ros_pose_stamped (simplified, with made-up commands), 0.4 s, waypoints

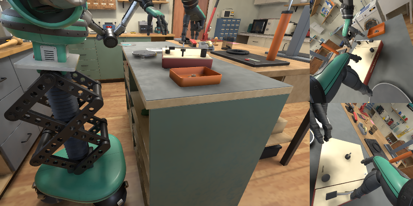R 580 -127 993, -1 1 -100, 84 55 0, 96, tips 15 -13 123, 24 104 125, 6 106 125, -10 40 66, -21 39 60. L 486 75 1001, 5 -8 -100, -48 87 -9, 96, tips 15 12 123, 24 -106 124, 6 -107 125, -10 -40 66, -22 -38 59. Base. Camera 165 -810 1057, 30 83 -47, 94 -33 1
right_pose: {position: {x: 0.5796, y: -0.1269, z: 0.9932}, orientation: {x: -0.477, y: -0.879, z: -0.005, w: 0.006}}
right_gripper: {position: 0.0960}
right_thumb: {thumb_x: 0.0152, thumb_y: -0.0126, thumb_z: 0.1228}
right_index: {index_x: 0.0238, index_y: 0.1040, index_z: 0.1249}
right_middle: {middle_x: 0.0064, middle_y: 0.1060, middle_z: 0.1253}
right_ring: {ring_x: -0.0100, ring_y: 0.0400, ring_z: 0.0663}
right_little: {little_x: -0.0214, little_y: 0.0394, little_z: 0.0595}
left_pose: {position: {x: 0.4863, y: 0.0753, z: 1.0011}, orientation: {x: -0.251, y: 0.967, z: -0.045, w: 0.012}}
left_gripper: {position: 0.0960}
left_thumb: {thumb_x: 0.0152, thumb_y: 0.0119, thumb_z: 0.1231}
left_index: {index_x: 0.0240, index_y: -0.1060, index_z: 0.1242}
left_middle: {middle_x: 0.0060, middle_y: -0.1066, middle_z: 0.1253}
left_ring: {ring_x: -0.0099, ring_y: -0.0400, ring_z: 0.0659}
left_little: {little_x: -0.0218, little_y: -0.0385, little_z: 0.0594}
base: {forward: 0.0000, left: 0.0000, turn_left: 0.000}

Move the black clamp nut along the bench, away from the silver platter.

right_pose: {position: {x: 0.5816, y: -0.1198, z: 0.9925}, orientation: {x: -0.476, y: -0.879, z: -0.002, w: 0.006}}
right_thumb: {thumb_x: 0.0155, thumb_y: -0.0118, thumb_z: 0.1232}
right_index: {index_x: 0.0233, index_y: 0.1051, index_z: 0.1244}
right_middle: {middle_x: 0.0065, middle_y: 0.1062, middle_z: 0.1252}
right_ring: {ring_x: -0.0100, ring_y: 0.0400, ring_z: 0.0664}
right_little: {little_x: -0.0210, little_y: 0.0394, little_z: 0.0593}
left_pose: {position: {x: 0.4886, y: 0.0823, z: 0.9994}, orientation: {x: -0.251, y: 0.967, z: -0.048, w: 0.010}}
left_thumb: {thumb_x: 0.0152, thumb_y: 0.0118, thumb_z: 0.1232}
left_index: {index_x: 0.0240, index_y: -0.1061, index_z: 0.1242}
left_middle: {middle_x: 0.0060, middle_y: -0.1068, middle_z: 0.1252}
left_ring: {ring_x: -0.0100, ring_y: -0.0403, ring_z: 0.0667}
left_little: {little_x: -0.0216, little_y: -0.0385, little_z: 0.0592}
base: {forward: 0.0178, left: 0.0718, turn_left: 0.072}
